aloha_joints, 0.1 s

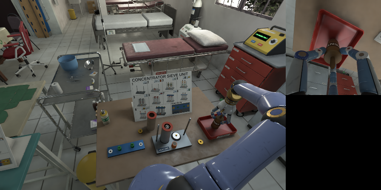R joints 81 56 50 79 -45 65 -20, 394 -441 94, -1 0 -100, 99 -10 -1, 40, tips 0 -30 146, 24 14 146, -24 13 146. Torso joints 581. Base. Camera 21 132 761, 71 -16 -69, -23 -97 0
[1.419, 0.985, 0.869, 1.379, -0.783, 1.139, -0.341, 0.28, 0.000, -0.030, 0.146, 0.024, 0.014, 0.146, -0.024, 0.013, 0.146, 0.581, 0.000, 0.000, 0.000]

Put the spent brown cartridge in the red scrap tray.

[1.418, 0.989, 0.865, 1.380, -0.785, 1.132, -0.340, 0.18, 0.000, -0.021, 0.143, 0.011, 0.007, 0.141, -0.013, 0.006, 0.141, 0.581, 0.000, 0.000, 0.000]
